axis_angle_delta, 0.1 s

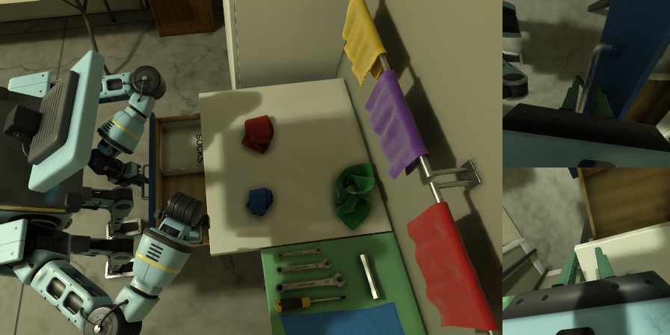R 524 -250 221, 0 -1 -100, 8 100 -1, 33. L 312 39 36, 41 -2 -91, 91 -4 41, 26. Base. Camera 645 -549 1212, 6 44 -90, 99 -16 -1

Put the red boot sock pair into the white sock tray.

right position: 0.0 0.0 0.0
left position: -0.1 0.0 0.7; rotation: 0.06 1.00 0.00 7.8
base: 0.0 0.0 0.0
